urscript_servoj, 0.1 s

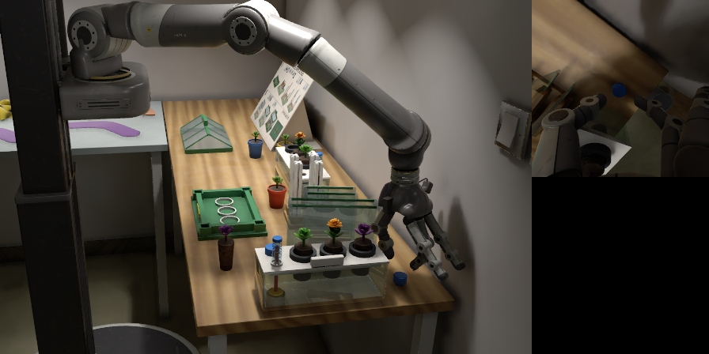R joints 34 78 3 47 -23 59 16, 687 -415 73, 4 -8 -100, 48 -87 9, 47, tips 0 -36 176, 30 123 159, 0 34 178, -30 122 159. Torso joints 898. Base. Camera 132 -1495 734, 20 90 -38, 98 -21 2
servoj([0.5932, 1.3678, 0.0580, 0.8207, -0.4035, 1.0288, 0.2848])
rq_move(177)
set_thumb([0.000, -0.036, 0.176])
set_index([0.030, 0.123, 0.159])
set_middle([0.000, 0.034, 0.178])
set_ring([-0.030, 0.122, 0.159])
set_torso([0.898])
set_base([0.000, 0.000, 0.0000])

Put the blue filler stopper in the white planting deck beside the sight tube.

servoj([0.5909, 1.3989, 0.0568, 0.7940, -0.4015, 1.0243, 0.2863])
rq_move(176)
set_index([0.030, 0.125, 0.157])
set_ring([-0.030, 0.125, 0.156])
set_base([0.000, 0.000, -0.0003])
